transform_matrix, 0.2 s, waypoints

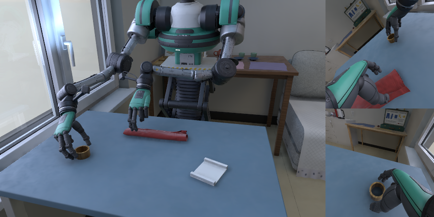R 685 -241 28, 1 48 -88, 100 -1 1, 72, tips 15 5 125, 24 91 126, 6 92 125, -10 40 65, -21 39 59. L 491 -104 49, -1 1 -100, -100 -4 1, 66, tips 15 -6 124, 23 -86 126, 6 -87 125, -10 -40 66, -22 -39 60. Base. Camera 1291 264 478, -88 -29 -39, -30 95 -3
right matrix: 0.004 1.000 0.011 0.685 0.879 -0.009 0.477 -0.241 0.477 0.007 -0.879 0.028; gripper: 0.072; thumb: 0.015 0.005 0.125; index: 0.024 0.091 0.126; middle: 0.006 0.092 0.125; ring: -0.010 0.040 0.065; little: -0.021 0.039 0.059
left matrix: 0.035 -0.999 -0.007 0.491 -0.999 -0.035 0.013 -0.104 -0.013 0.007 -1.000 0.049; gripper: 0.066; thumb: 0.015 -0.006 0.124; index: 0.023 -0.086 0.126; middle: 0.006 -0.087 0.125; ring: -0.010 -0.040 0.066; little: -0.022 -0.039 0.060
base: 0.000 0.000 0.000

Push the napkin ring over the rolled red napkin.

right matrix: 0.004 1.000 0.011 0.685 0.879 -0.008 0.476 -0.240 0.476 0.008 -0.879 0.024; gripper: 0.077; thumb: 0.015 0.001 0.124; index: 0.024 0.093 0.125; middle: 0.006 0.093 0.125; ring: -0.010 0.040 0.066; little: -0.021 0.039 0.058
left matrix: 0.038 -0.999 -0.006 0.492 -0.999 -0.038 0.012 -0.107 -0.012 0.006 -1.000 0.021; gripper: 0.053; thumb: 0.015 -0.011 0.124; index: 0.023 -0.084 0.125; middle: 0.006 -0.084 0.125; ring: -0.011 -0.040 0.066; little: -0.021 -0.038 0.060
